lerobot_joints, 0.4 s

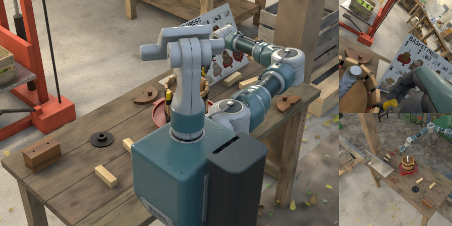R joints 89 84 -97 73 82 -41 11, 542 -616 240, 6 -6 -100, 95 -31 8, 9, tips 15 33 124, 24 56 125, 6 58 125, -10 42 58, -22 41 53. Torso joints 698. Base. Camera -553 642 1258, 57 -56 -59, -70 -71 0
{"j1.pos": 89.0, "j2.pos": 83.6, "j3.pos": -97.5, "j4.pos": 72.7, "j5.pos": 82.3, "j6.pos": -41.0, "j7.pos": 11.4, "grip.pos": 9, "thumb_x.pos": 14.7, "thumb_y.pos": 33.1, "thumb_z.pos": 124.4, "index_x.pos": 23.8, "index_y.pos": 55.7, "index_z.pos": 125.1, "middle_x.pos": 5.8, "middle_y.pos": 57.8, "middle_z.pos": 125.1, "ring_x.pos": -9.6, "ring_y.pos": 42.0, "ring_z.pos": 58.2, "little_x.pos": -21.9, "little_y.pos": 40.6, "little_z.pos": 52.9, "t1.pos": 698.3, "forward.pos": 0.0, "left.pos": 0.0, "turn_left.pos": 0.0}

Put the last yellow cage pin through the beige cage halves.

{"j1.pos": 86.7, "j2.pos": 82.9, "j3.pos": -98.3, "j4.pos": 71.9, "j5.pos": 82.7, "j6.pos": -38.0, "j7.pos": 11.9, "grip.pos": 0, "thumb_x.pos": 15.4, "thumb_y.pos": 38.9, "thumb_z.pos": 122.7, "index_x.pos": 22.7, "index_y.pos": 53.6, "index_z.pos": 124.4, "middle_x.pos": 5.7, "middle_y.pos": 55.1, "middle_z.pos": 123.7, "ring_x.pos": -9.7, "ring_y.pos": 42.1, "ring_z.pos": 58.2, "little_x.pos": -21.7, "little_y.pos": 40.6, "little_z.pos": 52.8, "t1.pos": 698.3, "forward.pos": 0.0, "left.pos": -0.1, "turn_left.pos": 0.0}
